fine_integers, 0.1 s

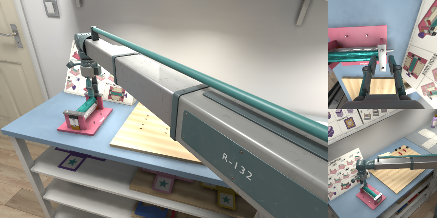R 769 -627 106, 0 0 -100, 7 -100 1, 32. Base. Camera 279 109 529, 17 -84 -52, -97 -23 5
76930,-62683,10619,31349,1031,20,3240,0,0,0

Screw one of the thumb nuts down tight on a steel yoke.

75194,-62760,14016,31341,1236,21,4436,-24,5,0
